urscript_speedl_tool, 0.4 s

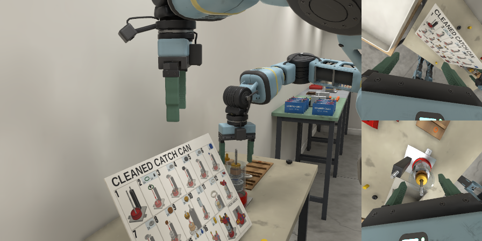R 178 359 1020, 0 100 0, 99 0 16, 82. L -8 104 581, 0 100 0, 10 0 99, 110. Base. Camera 515, 0 21 98, 100 2 0

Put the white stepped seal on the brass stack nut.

speedl(in_tool([0.135, 0.073, -0.042, 0.01, -0.15, 0.58]), a=5) # right
rq_move(64) # right
speedl(in_tool([0.000, 0.000, 0.000, 0.00, 0.00, 0.00]), a=5) # left
rq_move(0) # left
set_base([0.000, 0.000, 0.000])
